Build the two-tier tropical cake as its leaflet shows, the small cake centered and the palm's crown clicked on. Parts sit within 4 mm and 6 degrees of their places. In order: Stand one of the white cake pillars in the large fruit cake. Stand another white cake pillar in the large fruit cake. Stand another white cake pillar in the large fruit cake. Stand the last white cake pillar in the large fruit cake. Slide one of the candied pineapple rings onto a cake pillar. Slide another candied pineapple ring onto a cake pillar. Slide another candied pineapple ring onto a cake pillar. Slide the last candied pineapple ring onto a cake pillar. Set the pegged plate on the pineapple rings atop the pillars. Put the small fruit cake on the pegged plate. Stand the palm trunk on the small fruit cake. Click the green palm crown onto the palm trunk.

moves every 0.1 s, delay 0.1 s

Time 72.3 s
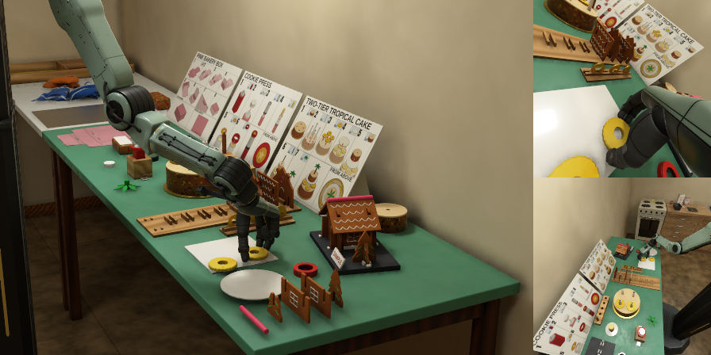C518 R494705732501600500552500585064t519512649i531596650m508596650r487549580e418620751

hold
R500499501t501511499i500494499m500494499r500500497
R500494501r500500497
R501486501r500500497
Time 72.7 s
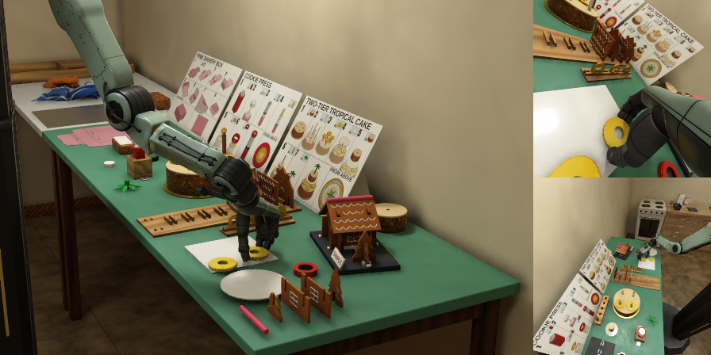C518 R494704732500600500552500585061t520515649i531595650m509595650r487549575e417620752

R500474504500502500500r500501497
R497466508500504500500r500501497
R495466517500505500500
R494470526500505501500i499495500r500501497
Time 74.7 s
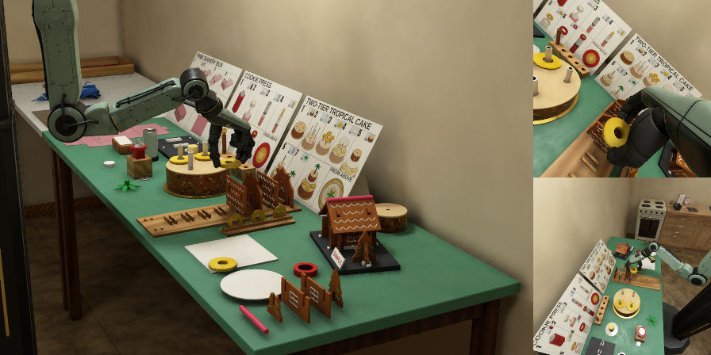C518 R475670816500600499582501558060t519515648i531595650m509595650r487551568e371636785

R489493549501506499500
R489492549501505500500
R489492548501505500500
R489493548501506500500
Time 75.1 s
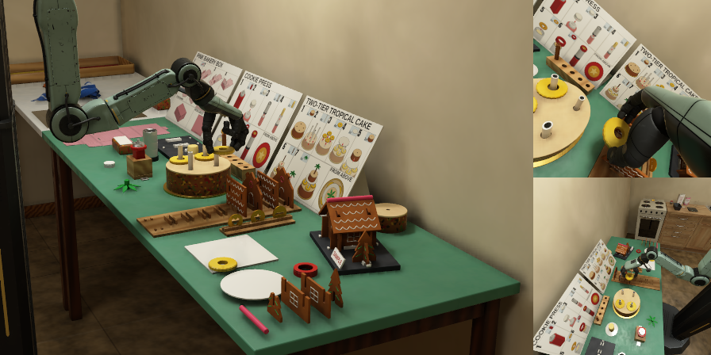C518 R471666838500600499587500550060t519515648i531595650m509595650r487551568e373636785

R488497547501506500500
R490502544501505500500
R492509534501504500500
R496514519501503500500
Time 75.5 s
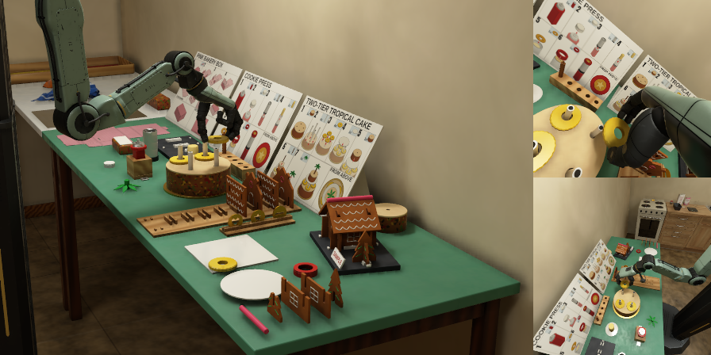C518 R466666859501600499591500542060t519515648i531595650m509595650r487551568e378636790

R498513507
R499506501
hold
hold
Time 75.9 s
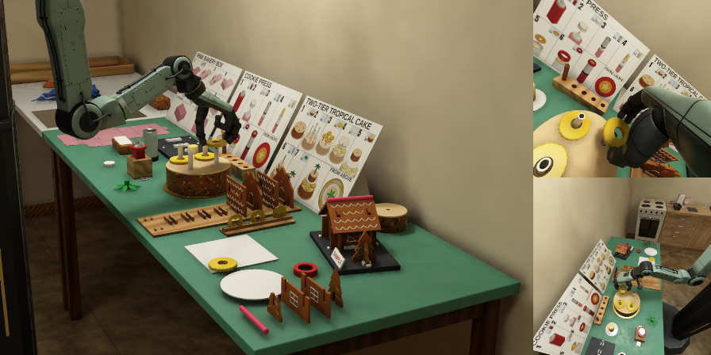C518 R465671862500600500592500540060t519515648i531595650m509595650r487551568e378636790

hold
R500509500
R500519500
R500523500
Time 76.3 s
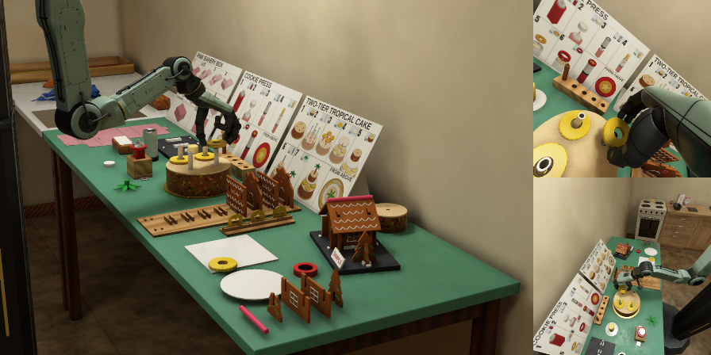C518 R465673862500600500592500540060t519515648i531595650m509595650r487551568e377636789

R500522500
R500521500
R500519500
R500514500
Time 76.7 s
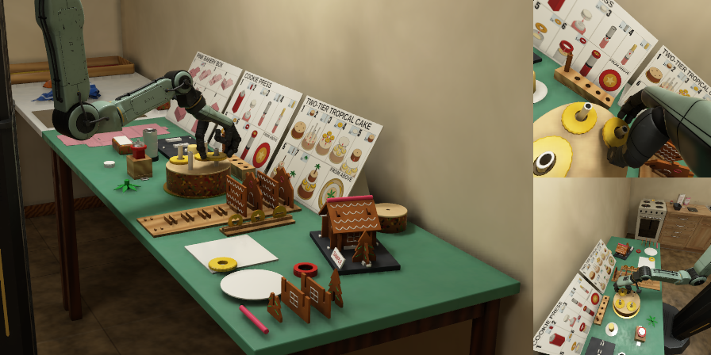C518 R465683862500600500592500540060t519515648i531595650m509595650r487551568e376636788

R500509500
R500504500
hold
hold
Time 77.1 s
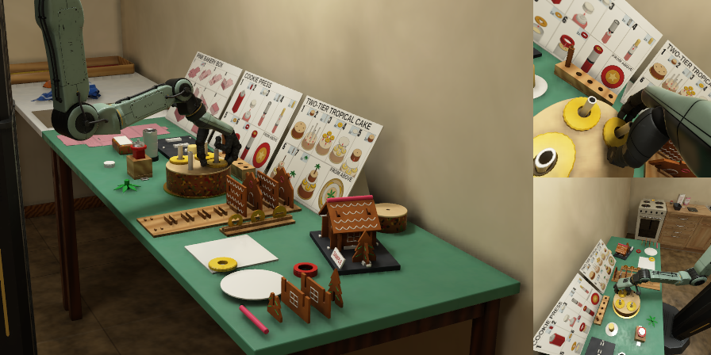C518 R465687862500600500592500540060t519515648i531595650m509595650r487551568e376636788

R500501500t501505500i500497500m499498500
Rt500501500i500499500m500499500
Rt500499500i500501500m500501500
hold
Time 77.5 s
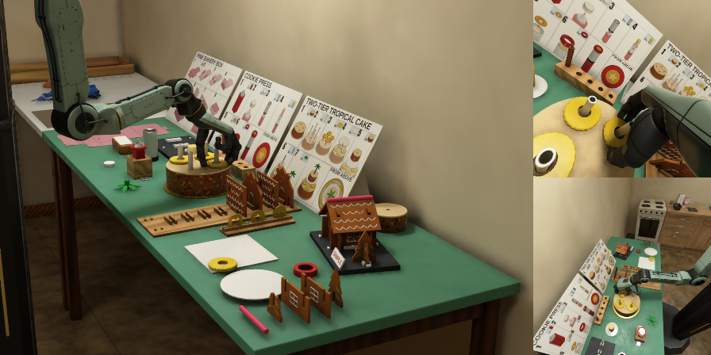C518 R465687862500600500592500540063t519513649i531596650m508596650r487551568e376636788

Rt500499500i500501500m500501500
Ri500501500m500501500
Rt500496500i500506500m500506500r500500501
Rt500493500i500508500m500508500r500498505
Rt500495500i500506500r500499506
Rt500498500r500499507
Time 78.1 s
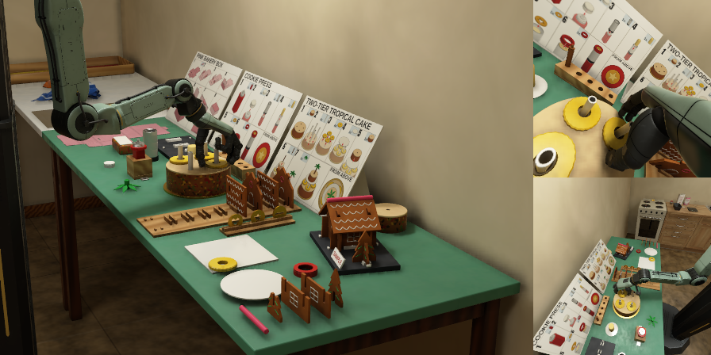C518 R465687862500600500592500540077t519507649i531604650m508604650r487550572e376636788

R500496500t500501500r500499506
R500485500r500498505
R500474500r500499503
R500468500
